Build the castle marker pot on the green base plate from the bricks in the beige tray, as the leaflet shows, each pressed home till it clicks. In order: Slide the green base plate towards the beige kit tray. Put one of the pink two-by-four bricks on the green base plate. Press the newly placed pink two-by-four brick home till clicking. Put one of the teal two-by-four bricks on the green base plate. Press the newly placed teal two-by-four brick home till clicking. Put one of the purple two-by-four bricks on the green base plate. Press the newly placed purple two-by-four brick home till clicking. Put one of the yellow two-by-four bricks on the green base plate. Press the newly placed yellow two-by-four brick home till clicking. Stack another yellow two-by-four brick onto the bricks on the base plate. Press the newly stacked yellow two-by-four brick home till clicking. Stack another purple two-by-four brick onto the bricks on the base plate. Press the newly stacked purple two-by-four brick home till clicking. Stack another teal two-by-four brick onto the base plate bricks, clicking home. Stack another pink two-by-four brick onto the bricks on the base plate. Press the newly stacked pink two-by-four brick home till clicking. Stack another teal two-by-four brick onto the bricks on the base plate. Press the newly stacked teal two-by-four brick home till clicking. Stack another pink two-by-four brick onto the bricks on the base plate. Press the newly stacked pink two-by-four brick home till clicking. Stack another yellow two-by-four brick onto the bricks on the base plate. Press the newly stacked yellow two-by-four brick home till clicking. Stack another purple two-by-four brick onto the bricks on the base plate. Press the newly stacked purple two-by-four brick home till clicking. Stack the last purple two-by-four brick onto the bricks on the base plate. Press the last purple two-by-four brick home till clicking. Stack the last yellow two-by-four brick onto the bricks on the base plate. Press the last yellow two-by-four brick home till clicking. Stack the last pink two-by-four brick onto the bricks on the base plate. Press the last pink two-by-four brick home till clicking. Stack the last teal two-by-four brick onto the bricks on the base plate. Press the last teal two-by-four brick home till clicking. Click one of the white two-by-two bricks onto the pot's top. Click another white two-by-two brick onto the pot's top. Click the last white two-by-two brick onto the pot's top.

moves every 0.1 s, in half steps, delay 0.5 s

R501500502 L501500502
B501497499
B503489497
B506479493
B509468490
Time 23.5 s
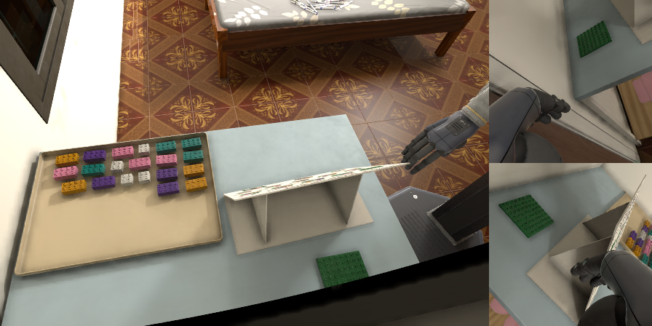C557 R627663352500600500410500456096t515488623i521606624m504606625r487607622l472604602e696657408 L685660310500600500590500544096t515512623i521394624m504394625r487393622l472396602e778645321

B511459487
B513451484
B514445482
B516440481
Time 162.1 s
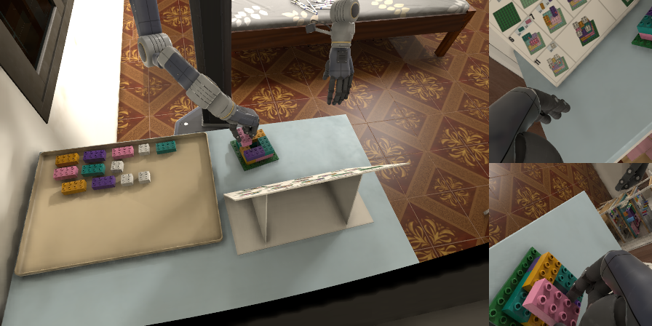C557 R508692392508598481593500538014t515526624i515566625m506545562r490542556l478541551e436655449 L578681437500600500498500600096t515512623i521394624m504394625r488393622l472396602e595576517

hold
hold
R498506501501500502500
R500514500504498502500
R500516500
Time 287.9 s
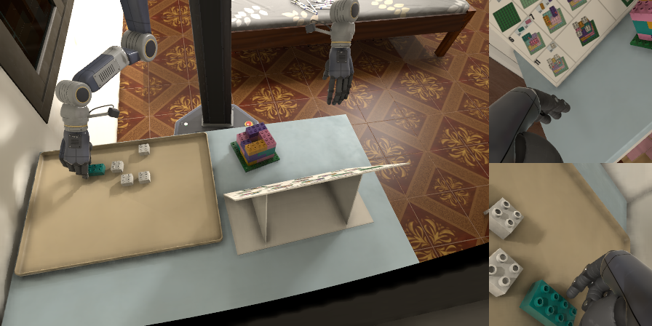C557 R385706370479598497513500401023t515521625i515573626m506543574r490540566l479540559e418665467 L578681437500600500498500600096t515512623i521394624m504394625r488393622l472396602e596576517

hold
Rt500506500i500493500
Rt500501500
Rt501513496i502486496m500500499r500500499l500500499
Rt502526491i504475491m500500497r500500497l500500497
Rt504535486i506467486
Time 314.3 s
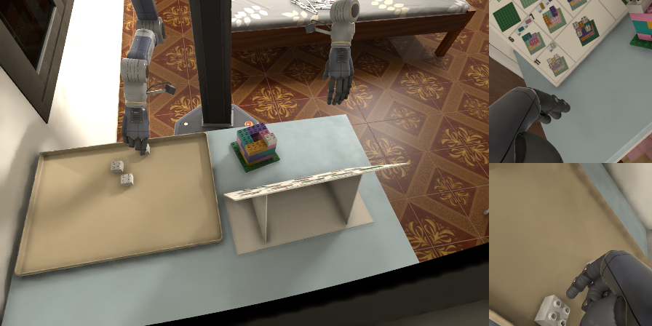C557 R424704391479598496518499402022t515521624i515573625m506543574r490541566l479539560e422669494 L578681437500600500498500600096t515512623i521394624m504394625r488393622l472396602e596576517

Rt500504500i500495500
hold
Ri500495500
Rt500503501i500495500
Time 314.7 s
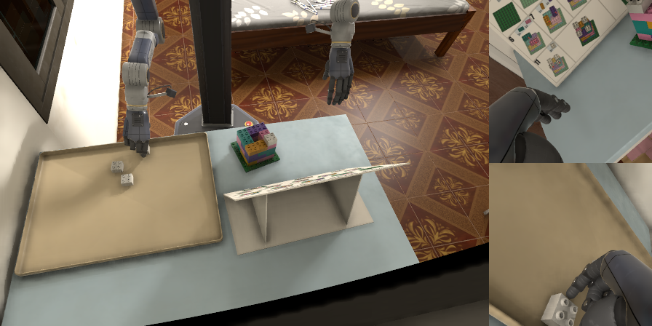C557 R424707391479598496518500402022t515521624i515573625m506543574r490541566l479539560e422669494 L578681437500600501498499600096t515512623i521394624m504394625r488393622l472396602e596576517

Rt500503500i500494499
Rt501516496i502483495m500500497r500500498l500500498
Rt503528490i505472489r500500497l501500497
Rt503532487i505469486m500500497
R498490501t503533487i504468486m500500497r500500497l501501497
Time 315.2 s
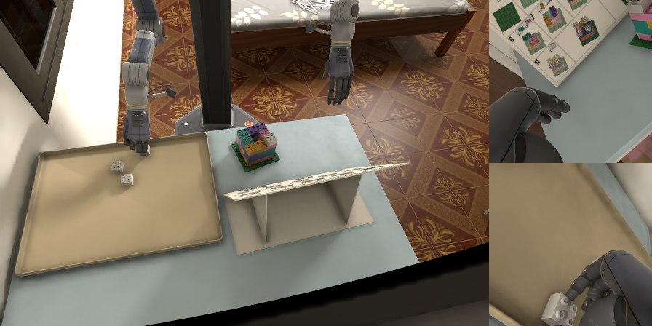C557 R424707391479598496518500402017t515524624i515569626m507543574r490541566l479539560e422669494 L578681437500600500498500600096t515512623i521394624m504394625r488393622l472396602e596576517

R500474503i501467486m500500497r500500497
R511458501500498500500t507531488m500500497l500500498
R533446499500496500500t508532488m500500497r500500497l500500498
R559446495500494500500
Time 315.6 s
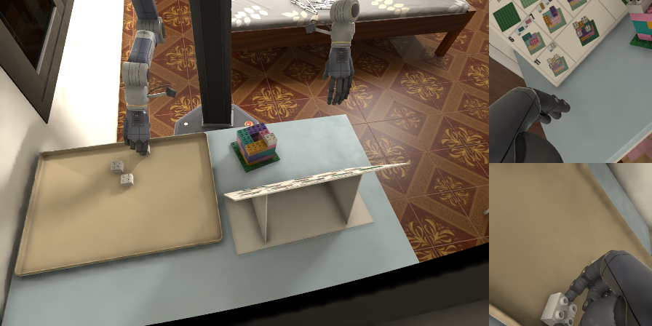C557 R424707391479598496518500402014t515526624i518566625m507543572r490541564l479539557e422669494 L578681437500600500498500600096t515512623i521394624m504394625r488393622l472396602e596576517

R584456495500492500500i506468486m500500497r500501497l500501498
R600464495500492500500
R604468494502494499500t502533487m500500497r500501498l500501498
R606470492502492499500
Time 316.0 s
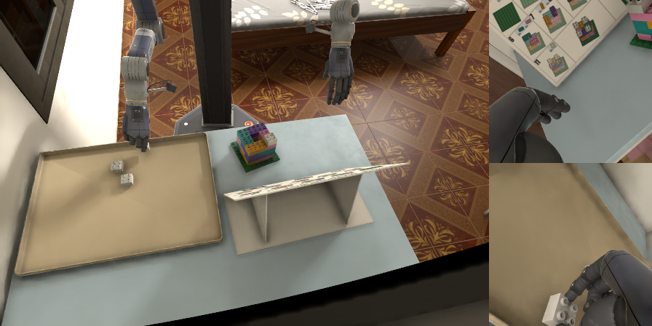C557 R426700391479598496519500402014t514526624i515566625m507543568r490540561l479540555e422669493 L578681437500600500498500600096t515512623i521394624m504394625r488393622l472396602e596576517

R606472492500492500500
R607474494500492500500m500501499r499501499l500501499
R607474494499492498500
R606474492499492498500e547480450
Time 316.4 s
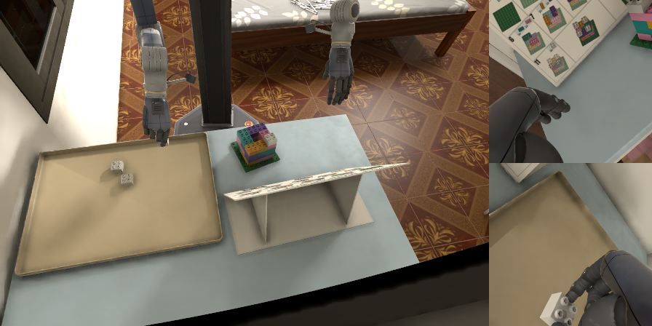C557 R442692389479598495523499403014t517526624i515566625m507543565r490541558l479541553e423669486 L578681437500600501498499600096t515512623i521394624m504394625r488393622l472396602e596576517

R604474494499492498500
R605472495500492497500
R604474494500492500500
R599478493500492500500
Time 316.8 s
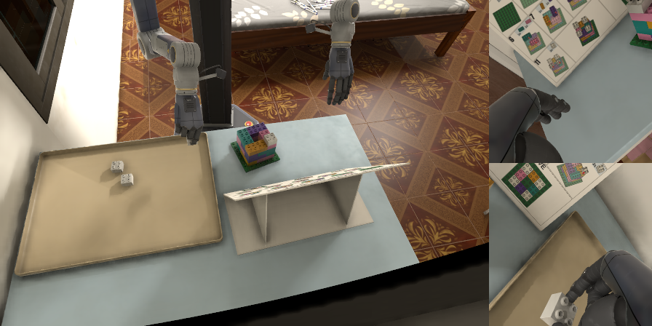C557 R469685387480598494529500404014t517526624i515566625m507544563r490542556l478542551e428667473 L578681437500600500498500600096t515512623i521394624m504394625r488393622l472396602e596576517

R587482495499492498500
R570488496499494498500
R548498499499496498500
R527504501500496497500
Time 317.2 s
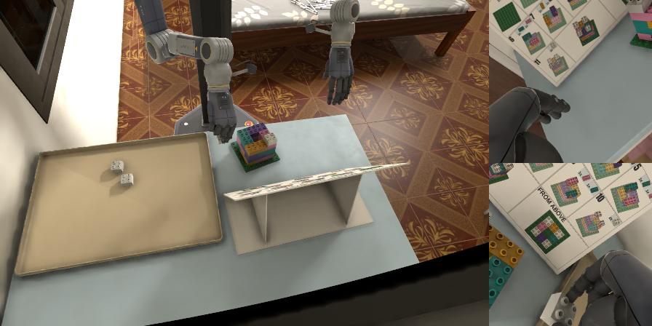C557 R493680384481598493535500406014t517526624i515566625m507544563r490542556l478542551e439662462 L578681437500600500498500600096t515512623i521394624m504394625r488393622l472396602e596576517

R508506501t501533487m500501500r500501499
R498506501
R496506501
R497504503
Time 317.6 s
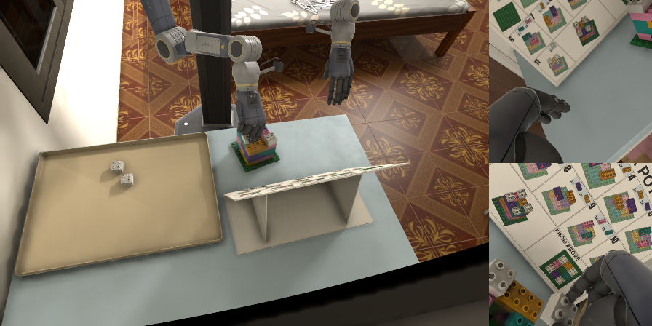C557 R511677383480598491540500408014t517526624i515566625m507544563r490542556l478542551e450654454 L578681437500600500498500600096t515512623i521394624m504394625r488393622l472396602e596576517

R498502501
hold
hold
hold
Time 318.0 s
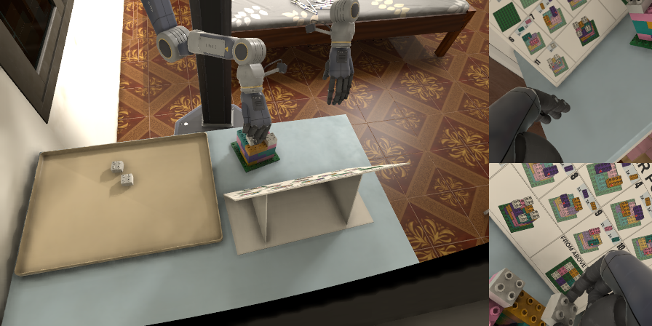C557 R513678382481598492541500409015t515526624i515566625m507545563r490543556l478542551e451653454 L578681437500600500498500600096t515512623i521394624m504394625r488393622l472396602e596576517

R497512503
R497524503501498502500
R497528503
R498524501
R497518503
